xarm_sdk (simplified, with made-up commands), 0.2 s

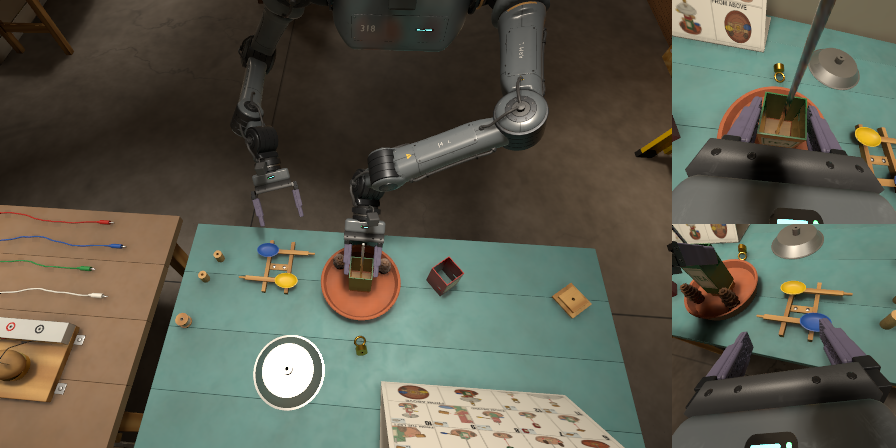R 454 -274 89, 77 28 -57, 34 -94 0, 94. L 596 -53 104, 84 -2 -55, -3 -100 0, 60. Base. Camera 953 -59 995, -47 -7 -88, -9 100 -3
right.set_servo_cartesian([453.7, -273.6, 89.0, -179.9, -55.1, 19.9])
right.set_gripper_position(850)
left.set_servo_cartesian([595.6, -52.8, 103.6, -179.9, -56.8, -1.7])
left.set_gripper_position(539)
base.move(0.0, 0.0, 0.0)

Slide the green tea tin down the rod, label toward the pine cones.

right.set_servo_cartesian([453.8, -273.4, 89.1, -179.9, -55.0, 19.8])
left.set_servo_cartesian([596.4, -52.0, 101.0, -179.2, -57.2, -2.7])
left.set_gripper_position(492)
